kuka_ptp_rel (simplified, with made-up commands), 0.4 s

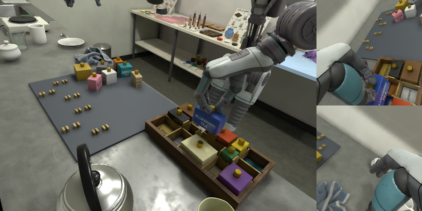R joints 18 68 12 108 66 -79 13, 590 -571 1163, 0 0 -100, 100 0 0, 119, tips 21 -14 152, 30 130 154, 6 130 155. L joints 95 70 -95 116 79 -44 6, 614 258 1057, 2 -1 -100, -74 68 -2, 7, tips 22 -44 153, 34 -71 155, 9 -71 154. Torso joints 555. Base. Camera 1030 478 1339, -57 -59 -56, -76 64 10

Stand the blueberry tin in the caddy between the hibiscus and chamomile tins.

R: PTP_REL {A1 -0.13, A2 0.01, A3 0.21, A4 0.14, A5 0.01, A6 -0.05, A7 0.05}
L: PTP_REL {A1 -1.90, A2 1.74, A3 0.03, A4 -1.49, A5 3.26, A6 2.09, A7 -6.87}
L: GRIP(0.0)
